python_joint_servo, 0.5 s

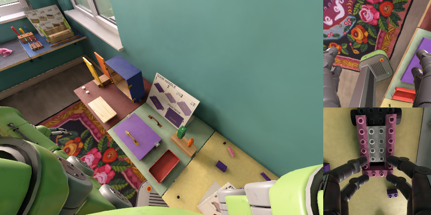R joints 85 1 23 59 149 98 -71, 113 -601 74, -2 -2 -100, -73 69 0, 31, tips 18 -24 147, 18 23 147, -18 24 146, -18 -23 146. L joints 62 -23 86 47 56 -143 148, 268 551 328, 0 0 -100, 90 -44 0, 126, tips 18 74 147, 18 -74 147, -18 -74 147, -18 74 147. Torso joints 835. Base. Camera 102 6 956, 56 4 -82, 8 -100 0
right.servo_j([1.479, 0.013, 0.401, 1.030, 2.599, 1.719, -1.246])
right.gripper.move(0.031)
right.move_thumb(0.018, -0.024, 0.147)
right.move_index(0.018, 0.023, 0.147)
right.move_middle(-0.018, 0.024, 0.146)
right.move_ring(-0.018, -0.023, 0.146)
left.servo_j([1.082, -0.397, 1.499, 0.824, 0.983, -2.497, 2.586])
left.gripper.move(0.126)
left.move_thumb(0.018, 0.074, 0.147)
left.move_index(0.018, -0.074, 0.147)
left.move_middle(-0.018, -0.074, 0.147)
left.move_ring(-0.018, 0.074, 0.147)
torso.move(0.835)
base.move(0.000, 0.000, 0.000)

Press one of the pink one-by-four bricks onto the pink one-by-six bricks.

right.servo_j([1.479, 0.024, 0.377, 1.012, 2.615, 1.681, -1.230])
right.move_thumb(0.018, -0.024, 0.146)
right.move_index(0.018, 0.024, 0.146)
right.move_ring(-0.018, -0.024, 0.147)
left.servo_j([1.081, -0.401, 1.503, 0.826, 0.984, -2.499, 2.588])
